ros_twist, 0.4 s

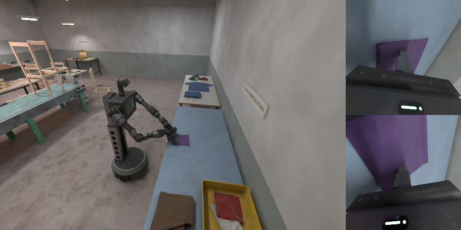R 756 -149 18, 71 6 -71, 70 6 71, 0. L 743 -19 17, 70 6 -71, 70 7 71, 0. Base. Camera 902 -1484 1180, -13 85 -50, 99 17 2

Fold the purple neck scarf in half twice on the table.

right_twist: {linear: {x: -0.003, y: 0.000, z: -0.002}, angular: {x: 0.00, y: -0.01, z: -0.12}}
right_gripper: {position: 0.000}
left_twist: {linear: {x: 0.014, y: 0.002, z: 0.000}, angular: {x: 0.00, y: 0.00, z: -0.12}}
left_gripper: {position: 0.000}
cmd_vel: {linear: {x: 0.000, y: 0.000}, angular: {z: 0.000}}
